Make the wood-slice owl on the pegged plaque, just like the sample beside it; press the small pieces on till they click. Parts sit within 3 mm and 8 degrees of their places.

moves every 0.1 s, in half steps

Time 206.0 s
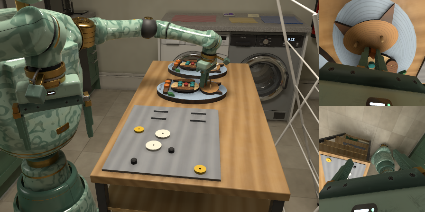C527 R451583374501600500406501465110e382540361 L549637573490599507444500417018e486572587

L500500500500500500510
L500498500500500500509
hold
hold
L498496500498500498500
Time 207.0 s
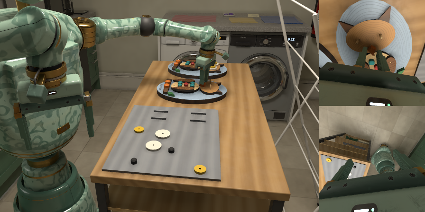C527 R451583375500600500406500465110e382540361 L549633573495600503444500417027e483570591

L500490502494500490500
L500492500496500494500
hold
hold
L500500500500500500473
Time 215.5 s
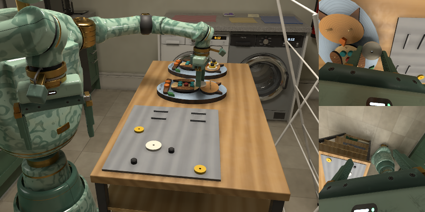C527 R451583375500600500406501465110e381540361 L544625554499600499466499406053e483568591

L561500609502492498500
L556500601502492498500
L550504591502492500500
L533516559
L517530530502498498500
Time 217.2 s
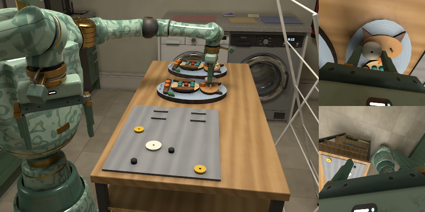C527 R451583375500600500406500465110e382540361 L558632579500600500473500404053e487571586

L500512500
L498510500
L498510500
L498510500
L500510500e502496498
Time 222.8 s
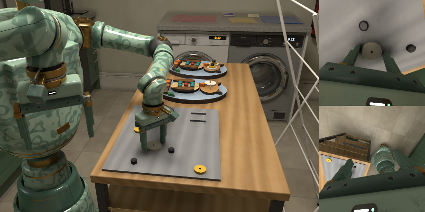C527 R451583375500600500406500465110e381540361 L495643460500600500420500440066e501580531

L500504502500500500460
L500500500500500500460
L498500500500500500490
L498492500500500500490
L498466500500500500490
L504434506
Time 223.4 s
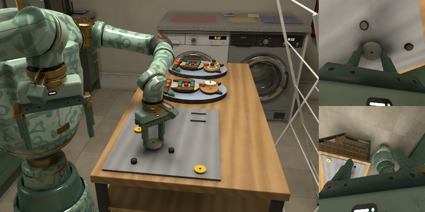C527 R451583375500600500406500465110e381540361 L495641460500600500420500440052e501578531

L517414530
L531418557
L550448587
L563480606
L569496616e487508610
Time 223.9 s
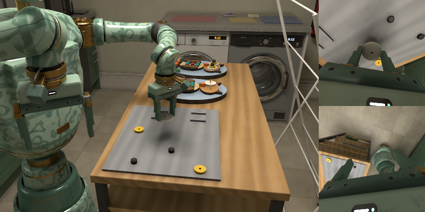C527 R451583375500600500406501465110e381540361 L507625480500600499420499440052e502569548

L569500618
L569500618
L569498618
L567498616
L567498616
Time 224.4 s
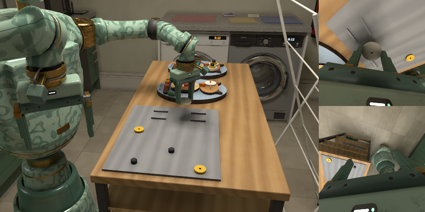C527 R451583375500600500406501465110e381540361 L525625511499600499420499440052e495570574

L567500614
L567500614
L567500616
L567498614
L567498612
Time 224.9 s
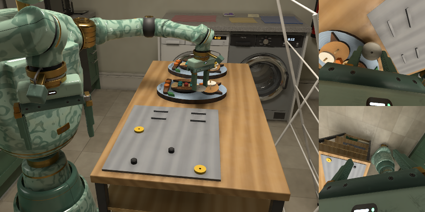C527 R451583375500600500406501465110e381540361 L541625538499600499420498440052e488570586

L567500612
L561500607
L554504595
L536518561
L519530530
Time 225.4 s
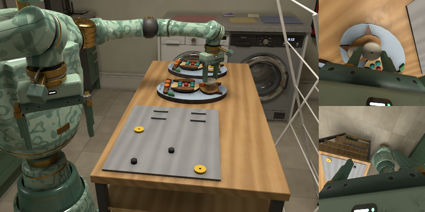C527 R451583375500600500406501465110e381540361 L555627564499600499420498440052e487571586

L508522510
L502508502500500498500
hold
hold
hold
L500500498
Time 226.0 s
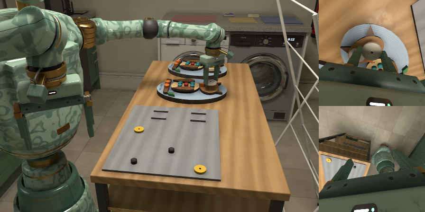C527 R451583375500600500406500465110e382540361 L556630565500600500420500440052e488572585

L500500496
L500504498
L500508500
L500508500
L500508500
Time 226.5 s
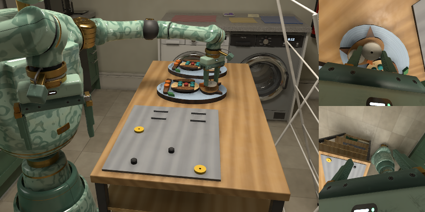C527 R451583375500600500406500465110e382540361 L557631564500600500420500440052e488573585

L498510500
L498510500
L498508500
L500508500
L500508498
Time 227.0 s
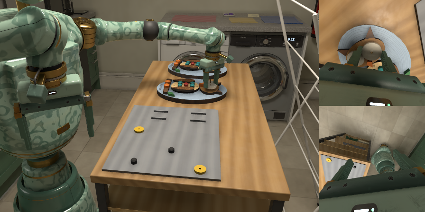C527 R451583375500600500406500465110e382540361 L557634564500600500420500440052e488574585

L500510500
L498510500
L498510500
L498508500
L500508500
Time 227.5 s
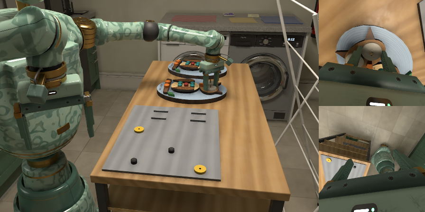C527 R451583375500600500406500465110e382540361 L557637564500600500420500440052e488574585

hold
hold
L498500500500500500510
L498500500500500500509
hold
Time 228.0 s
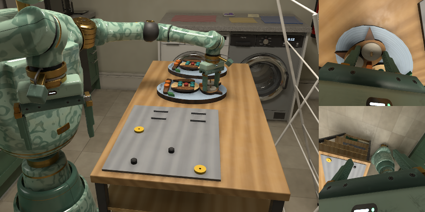C527 R451583375500600500406500465110e382540361 L557637564500600500420500440061e488575584

L500480500
L498452500
L480440480
L453448451500500500497
L430466430e477476531
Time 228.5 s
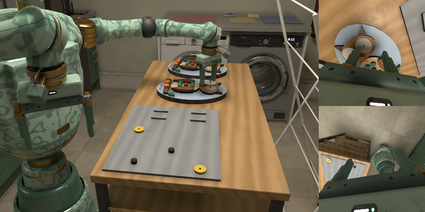C527 R451583375500600500406500465110e382540361 L552627560500600500420500440058e486571588

L416484416500500500500e481484524
L412496412
L410500410
L410502410
L410502408500500502497
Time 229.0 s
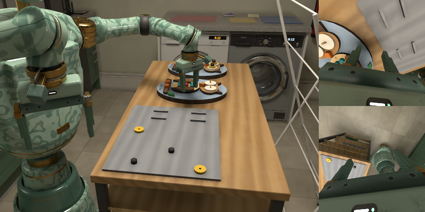C527 R451583375500600500406500465110e382540361 L527625534501600500420501440057e483569591

L410500408
L410500408
L408500408
L408500408498500502497
L408500408
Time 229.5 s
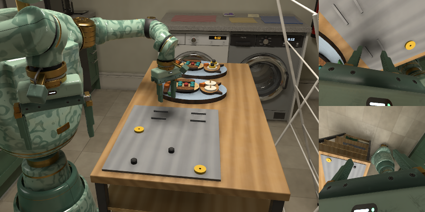C527 R451583375500600500406500465110e382540361 L506625513501600501420501440052e490570582

L410500406e544496425
L410500408
L412500412
L426510428
L443528445
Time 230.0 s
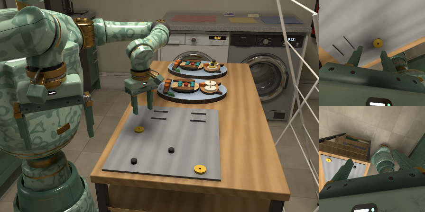C527 R451583374500600500406500465110e382540361 L483627489501600501420501440052e500570560

L465540467498500502500
L486544486
L496534498
L498516500
hold
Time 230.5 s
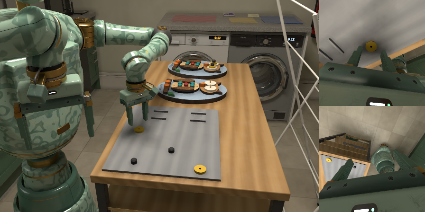C527 R451583375500600500406500465110e382540361 L480635486500600500420500440052e501576554

hold
L500502502
L500518502
L502534502
L500538502
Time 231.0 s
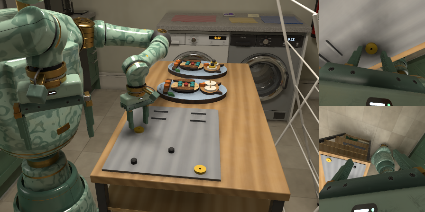C527 R451583375500600500406500465110e382540361 L480640486500600500420500440052e500578555

L500532502
L500520502
L500510500500500500460
L500502500500500500460
L498500500500500500460
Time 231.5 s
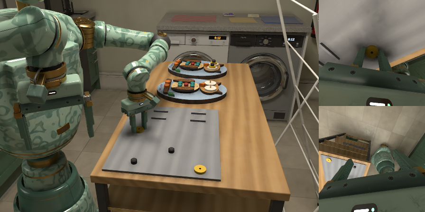C527 R451583375500600500406500465110e382540361 L480644486500600500420500440035e500581555

L498498500500500500490
L500494500500500500490
L500466500500500500490
L502436506
L519418526500498500500
L539418549500492500500
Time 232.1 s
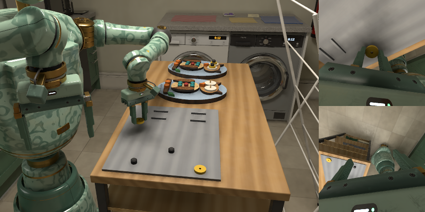C527 R451583374500600500406500465110e382540361 L482633488500600500420500440035e500574558

L564444574500488500500
L578478594502486500500
L587496604502484500500
L589500606502482500500
L587500604502482500500
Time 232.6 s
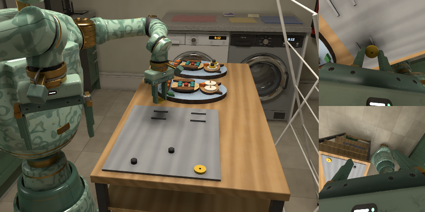C527 R451583375500600500406500465110e382540361 L499625509500600499428499431035e490568582

L587500606502484500500
L587498606502484498500
L589500606502482498500
L587500604500482498500
L587500604500484498500
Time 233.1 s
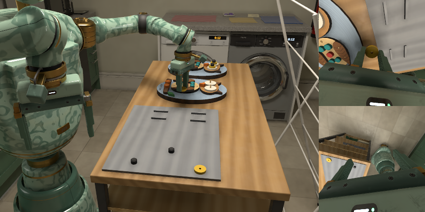C527 R451583375500600500406501465110e381540361 L524625539499600499441499420035e480568595

L587498604502484498500
L587498604502484500500
L587500604502482500500
L585500602502482498500
L580502596502484498500
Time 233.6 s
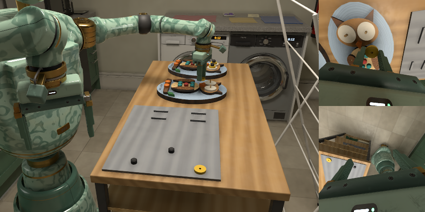C527 R451583375500600500406501465110e381540361 L545625563499600499452499412035e481568593

L572506584502486498500
L549520559
L525530533502496498500
L508522512
L502508504
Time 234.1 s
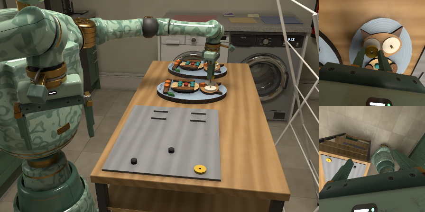C527 R451583375500600500406500465110e382540361 L558629580500600500460500408035e487571587

hold
L500500498
hold
hold
L498500500
L498502500
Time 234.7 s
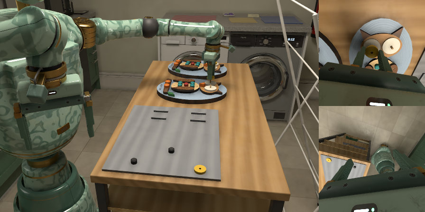C527 R451583375500600500406500465110e382540361 L559629579500600500460500408035e487571586

L500506500
L500508500
L498510498
L498510500
L500508500
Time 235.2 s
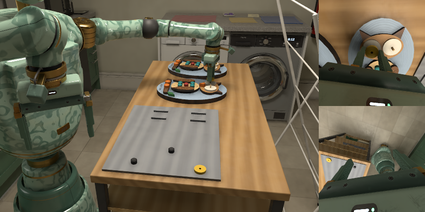C527 R451583375500600500406500465110e382540361 L558632579500600500460500408035e487572586

L500510500
L498510500
L498508500
L500508500
L500510500
